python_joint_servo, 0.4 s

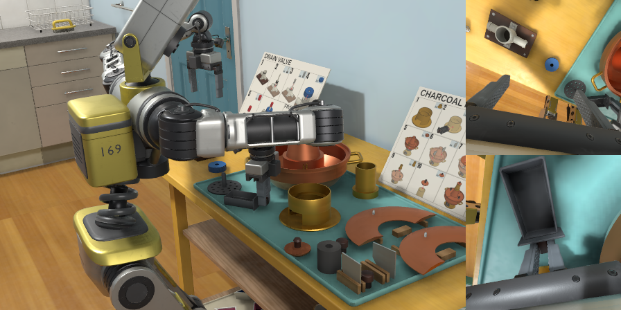R joints 87 14 -105 108 -99 76 -32, 336 3 28, 0 0 -100, 79 62 0, 15. L joints 108 82 -84 116 -77 110 -126, 337 370 248, 0 0 -100, 31 -95 0, 110. Torso joints 379. Base. Camera -314 -1312 712, 37 86 -35, 91 -42 -6
right.servo_j([1.512, 0.248, -1.837, 1.891, -1.720, 1.323, -0.567])
right.gripper.move(0.015)
left.servo_j([1.878, 1.430, -1.460, 2.020, -1.341, 1.918, -2.192])
left.gripper.move(0.110)
torso.move(0.379)
base.move(0.000, 0.000, 0.000)

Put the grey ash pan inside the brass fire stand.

right.servo_j([1.546, 0.264, -1.799, 1.930, -1.681, 1.361, -0.447])
right.gripper.move(0.000)
